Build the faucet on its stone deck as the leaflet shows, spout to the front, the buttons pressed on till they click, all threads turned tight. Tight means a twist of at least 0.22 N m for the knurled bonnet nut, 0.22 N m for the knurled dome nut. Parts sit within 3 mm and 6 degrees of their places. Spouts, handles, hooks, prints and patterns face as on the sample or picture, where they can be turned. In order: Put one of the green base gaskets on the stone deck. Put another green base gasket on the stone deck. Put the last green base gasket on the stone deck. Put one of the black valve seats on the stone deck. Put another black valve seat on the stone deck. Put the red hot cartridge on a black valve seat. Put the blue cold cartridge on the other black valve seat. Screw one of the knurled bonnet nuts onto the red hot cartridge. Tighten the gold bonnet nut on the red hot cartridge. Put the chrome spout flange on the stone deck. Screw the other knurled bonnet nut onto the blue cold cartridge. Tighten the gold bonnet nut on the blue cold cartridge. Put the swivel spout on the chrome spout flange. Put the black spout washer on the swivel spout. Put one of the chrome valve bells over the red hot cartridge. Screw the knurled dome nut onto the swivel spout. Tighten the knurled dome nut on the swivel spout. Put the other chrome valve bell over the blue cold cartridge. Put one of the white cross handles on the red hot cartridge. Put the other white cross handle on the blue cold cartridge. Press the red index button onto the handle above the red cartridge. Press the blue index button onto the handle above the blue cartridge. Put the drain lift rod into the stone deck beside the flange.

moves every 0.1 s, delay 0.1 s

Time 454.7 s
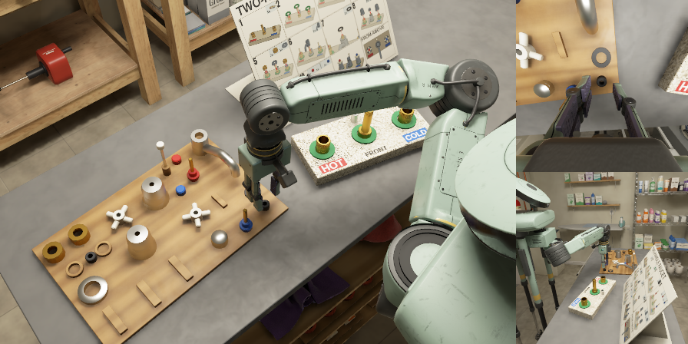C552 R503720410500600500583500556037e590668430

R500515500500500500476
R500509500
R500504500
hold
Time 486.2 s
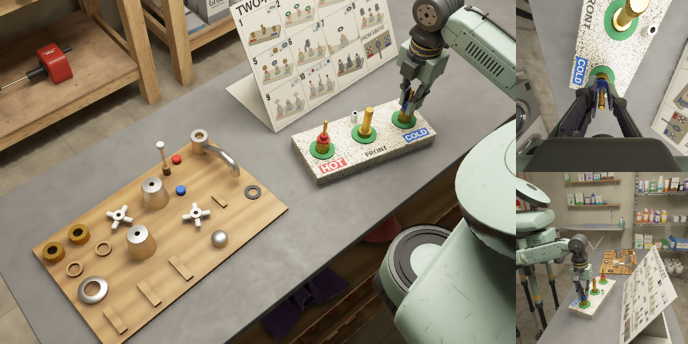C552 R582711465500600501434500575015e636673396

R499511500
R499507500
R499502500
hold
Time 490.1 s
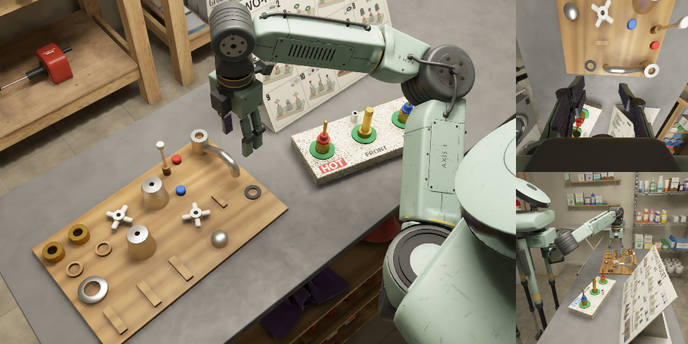C552 R488693425501600500429500570057e574658428

R450511480500499501500e448514506
R450513479e449511501
R450513479500499501500e451505495
R451513480500498501500e453504491
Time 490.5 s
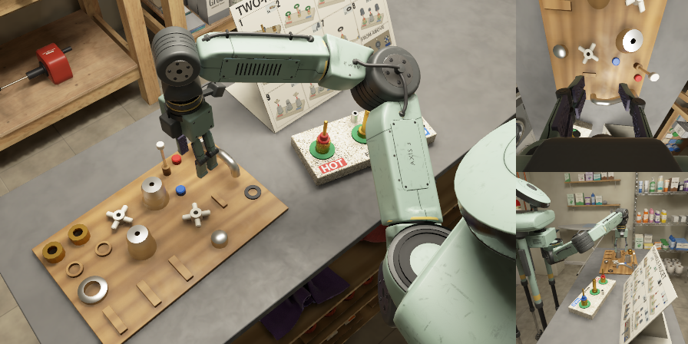C552 R466698416501600500428501569057e552662430

R451513480e453505488
R451514480e453507486
R451515480501499501500e454508483
R451516480e453509480
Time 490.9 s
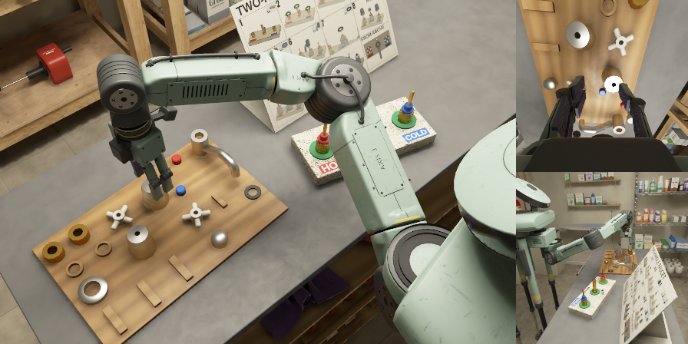C552 R445704407501600499427501568057e531664425

R450517480500499501500e454511477
R452517481500499501500e456512474
R454518482e459513472
R457520483500499501500e462515472
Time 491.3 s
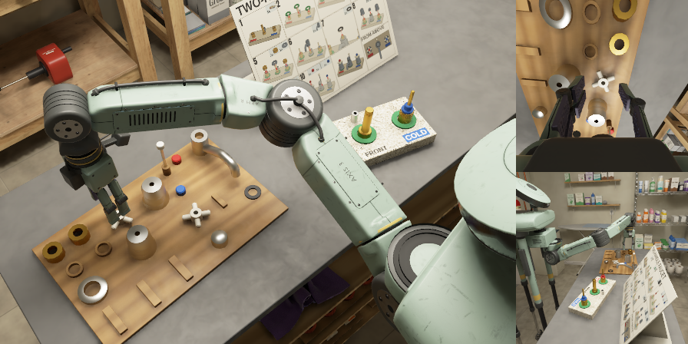C552 R425711398501600500426501567057e511668415

R468518488501499501500e472512478
R480516493e483509486
R491509498
R497503501
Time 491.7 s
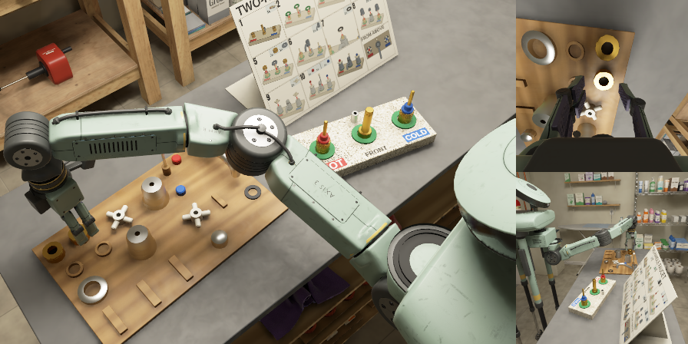C552 R411719392501600500425500566057e498673404

hold
hold
R500505500
R501511500
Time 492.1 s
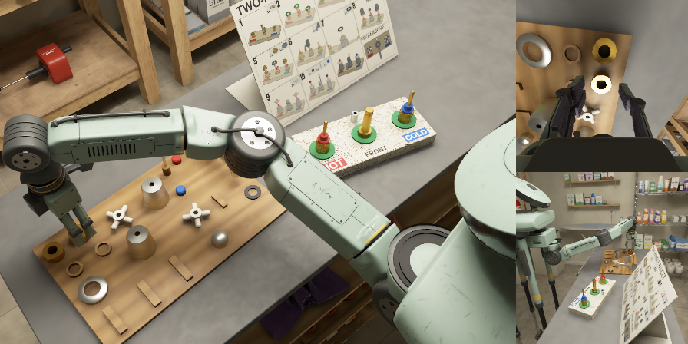C552 R410719392500600500425500566057e498674404

R501514500
R501513501499500500472
R500508501
R500504500
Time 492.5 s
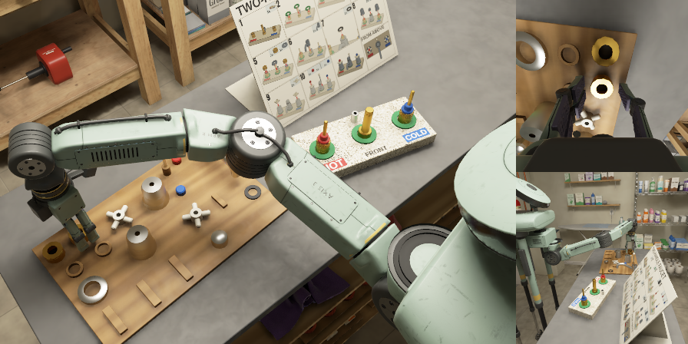C552 R410724392500600500425500566056e498676406

hold
hold
hold
R501489501500499500500
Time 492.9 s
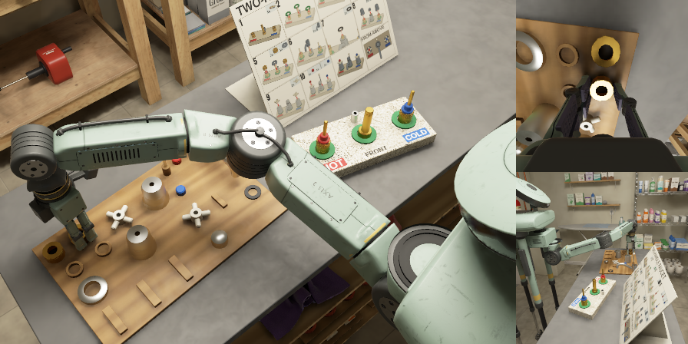C552 R410725392500600500425500566037e499677406

R504477502500497500500
R512465505500491500500e509482502
R522459509501484500500e518477508
R532460513500481500500e527478516
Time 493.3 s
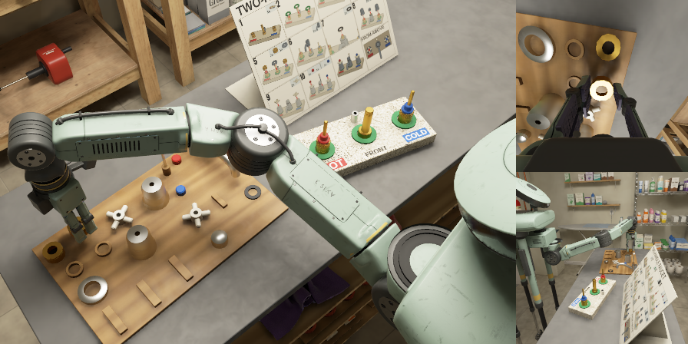C552 R412717393500600500421500561037e500673406

R539465516500480499500e533482521
R543470518500480499500e537485523
R546474519500480499500e539488523
R548478520499480499500e541493523
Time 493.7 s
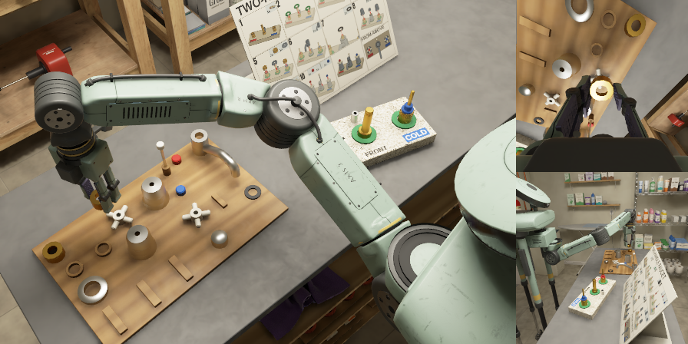C552 R428702400499600501407499536037e514665415

R549481521499480499500e543495522
R550483521500480499500e544497520
R550485521500481499500e543500518
R550487521499480499500e543502516
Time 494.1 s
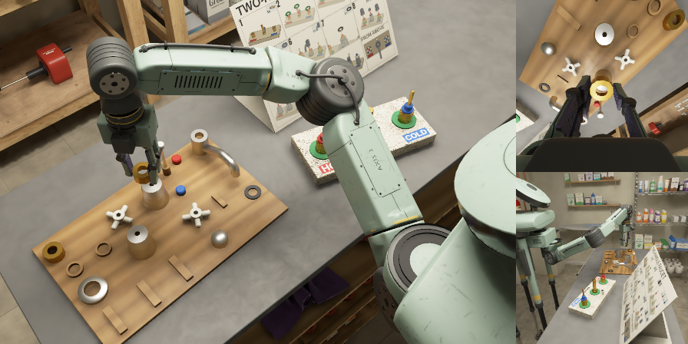C552 R449693408499600501400499507037e533662424

R552488522499480499500
R552490522500480499500
R552491522500480499500e547502508
R552492522500479499500e551497503
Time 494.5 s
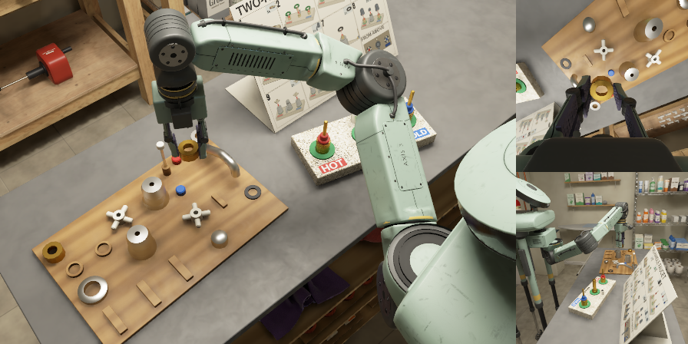C552 R473687418499600500403499475037e557664431

R553493522500479499500e554494498
R552495522499480499500e551499497
R552497522499480499500e550500494
R552499522500480499500e550501491
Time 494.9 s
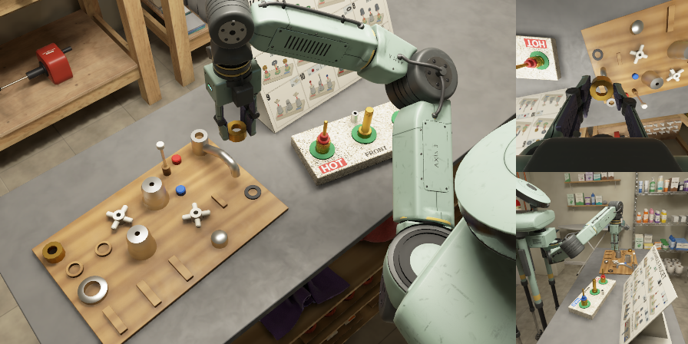C552 R495685427499600500415499447037e579663430

R551500521500481499500e549498486
R551503521500481499500e546504487
R551506521500480500500e545506485
R548511521500480500500e541514487
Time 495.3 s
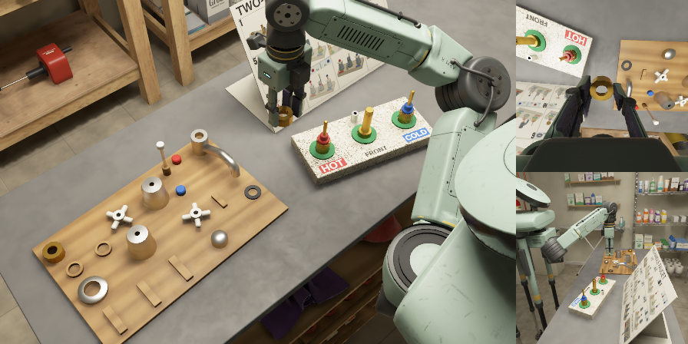C552 R517685436500600500434500425037e600665424

R544515518500482499500e534519490
R531518513500487499500e526514491
R517517507500492499500e518502490
R506511503e509498493
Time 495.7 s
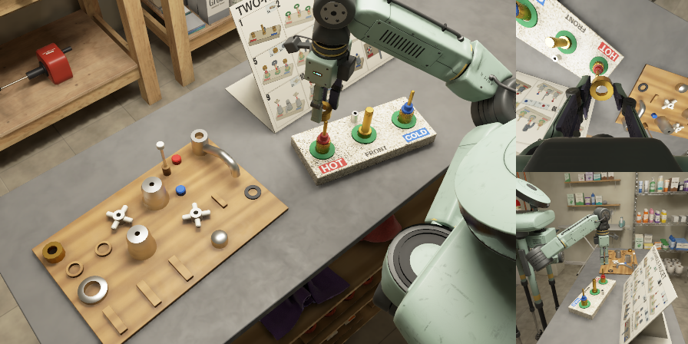C552 R532691443499600500451500413037e610670421

R502504501500499500500e503499497
Re501500499
hold
R500501500
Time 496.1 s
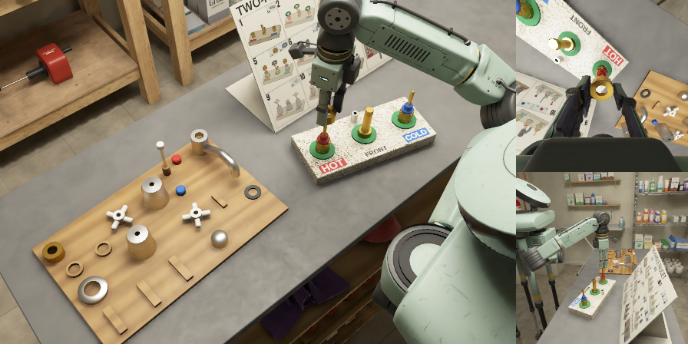C552 R534694443500600500455500411037e613670419

R500505500
R500510500
R500516500
R500519500e504509501
